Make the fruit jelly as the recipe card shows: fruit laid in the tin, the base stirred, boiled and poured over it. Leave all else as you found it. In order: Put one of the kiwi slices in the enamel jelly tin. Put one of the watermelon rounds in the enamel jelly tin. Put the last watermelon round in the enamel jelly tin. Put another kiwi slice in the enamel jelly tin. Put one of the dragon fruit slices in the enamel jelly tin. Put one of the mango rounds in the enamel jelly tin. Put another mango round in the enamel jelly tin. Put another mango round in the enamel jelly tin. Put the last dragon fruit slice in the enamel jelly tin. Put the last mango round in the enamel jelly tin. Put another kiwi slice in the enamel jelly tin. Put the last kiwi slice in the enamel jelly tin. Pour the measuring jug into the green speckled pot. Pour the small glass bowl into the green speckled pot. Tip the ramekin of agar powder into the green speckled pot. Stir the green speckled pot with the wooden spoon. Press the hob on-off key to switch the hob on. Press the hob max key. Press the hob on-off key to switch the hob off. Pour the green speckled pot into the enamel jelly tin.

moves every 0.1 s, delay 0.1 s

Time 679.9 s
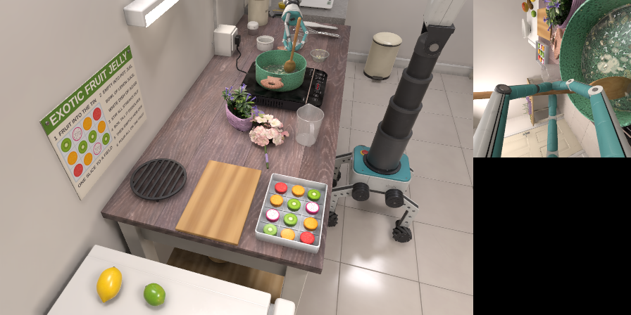C544 R552650563492540409554579530005t500494698i505502699m486509699e640626669

R451498503
R453499484
R460499469
R473499456
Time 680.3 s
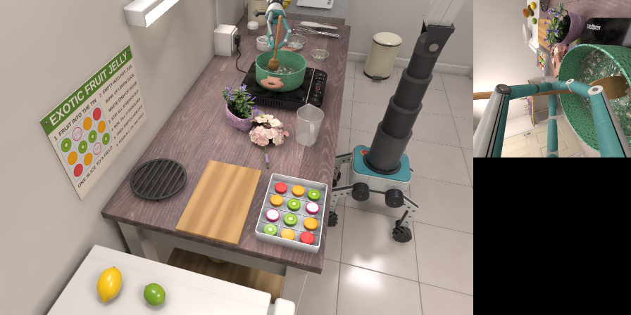C544 R535649561493540408554579530005t500494698i505502699m486509699e628619655

R488499450e482490464
R506499450t499508497m516488493e494500481
R522499454
R537499465
